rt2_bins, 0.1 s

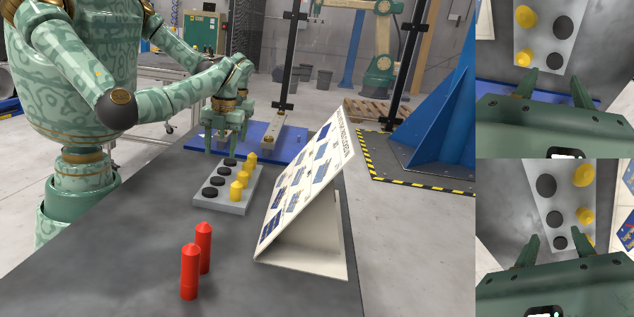R 493 -88 119, 0 0 -100, 100 0 0, 58. L 494 63 119, 0 0 -100, -100 0 0, 58. Base. Camera 706 -970 464, -17 91 -37, 97 22 9

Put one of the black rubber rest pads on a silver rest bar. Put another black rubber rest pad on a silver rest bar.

0 128 129 114 128 128 128 121 128 128 114 128 128 128 122 128 128 128
